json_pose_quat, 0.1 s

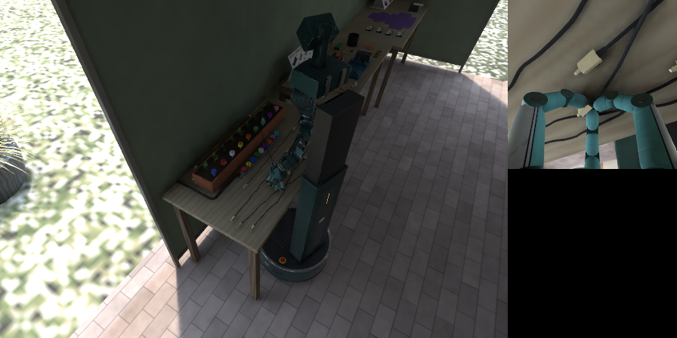R 90 121 821, -6 7 -100, -75 -67 0, 13, tips 0 -18 136, 10 6 135, -13 8 135. Base. Camera -680 911 2154, 53 -43 -73, -63 -77 -1
{"arm": {"position": [0.090, 0.121, 0.821], "rotation": [0.021, -0.912, 0.408, 0.045], "gripper": 0.013, "thumb": [0.000, -0.018, 0.136], "index": [0.010, 0.006, 0.135], "middle": [-0.013, 0.008, 0.135]}, "base": [0.000, 0.000, 0.000]}

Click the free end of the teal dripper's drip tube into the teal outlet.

{"arm": {"position": [0.090, 0.121, 0.829], "gripper": 0.000, "thumb": [0.000, -0.014, 0.134], "index": [0.007, 0.004, 0.133], "middle": [-0.010, 0.005, 0.133]}}
